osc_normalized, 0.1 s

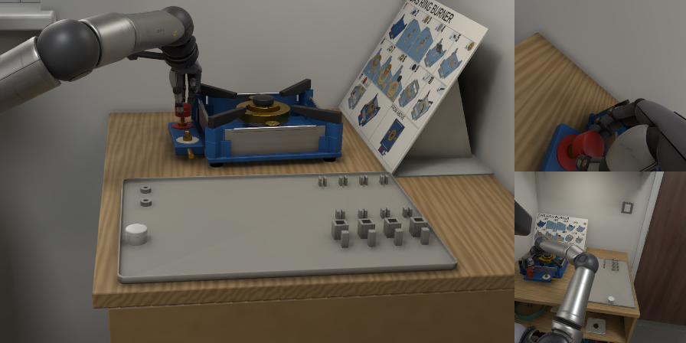R 514 124 69, 1 0 -100, 36 93 0, 25, tips 13 20 104, 20 57 105, 5 57 105, -9 36 47. Base. Camera 360 -1479 549, 17 92 -36, 98 -18 2

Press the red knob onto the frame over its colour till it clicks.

[-0.001, 0.001, -0.013, 0.000, 0.000, 0.000, 0.75, 0.000, 0.000, 0.000, 0.000, 0.000, 0.000, 0.000, 0.000, 0.000, 0.000, 0.000, 0.000, 0.000, 0.000, 0.000]
